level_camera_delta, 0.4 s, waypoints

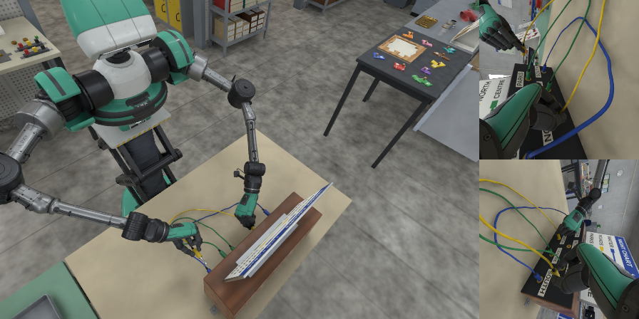R -65 848 297, 45 77 -44, 70 0 72, 2, tips 15 35 124, 16 58 126, 7 45 64, -10 43 57, -21 41 52. L 127 940 428, 42 80 -43, 69 2 72, 0, tips 16 -40 124, 17 -52 126, 7 -45 63, -10 -43 56, -22 -42 51. Base. Camera 991, 7 78 62, 100 -9 0

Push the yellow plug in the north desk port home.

R499499501500500500498t501509497i501491497m500500498r500500500l500500500 L485466514500500500520t499517500i497480500m500501511r500503510l501502507 B500500500
